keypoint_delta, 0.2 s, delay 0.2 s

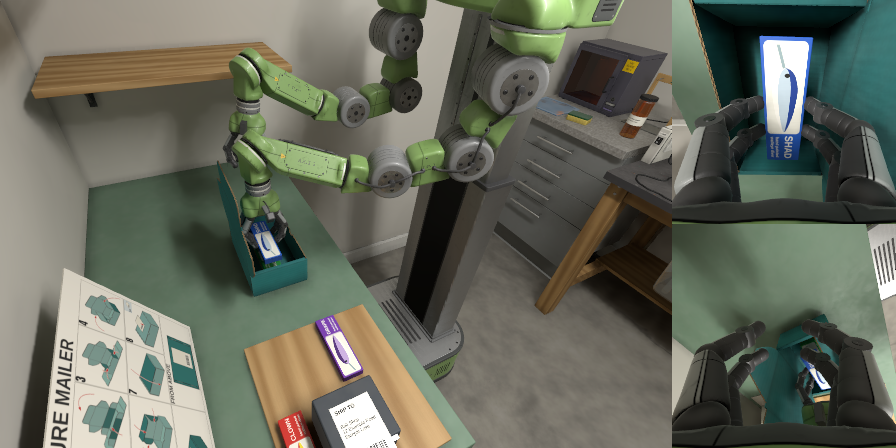R -230 524 899, -12 99 -6, 99 12 -7, 40, tips 18 -28 147, 18 28 147, -18 28 146, -18 -28 146. L -163 640 714, 0 100 0, -90 0 -43, 40, tips 19 28 146, 18 -28 146, -18 -28 146, -18 28 146. Base. Camera 1550, 3 64 77, 100 -4 0

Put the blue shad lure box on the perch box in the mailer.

R500500500495500500504501500i500500499m500500500r500500500 L500533500513499506486500493t500496499i500506498m500507498r500493498 B500500500
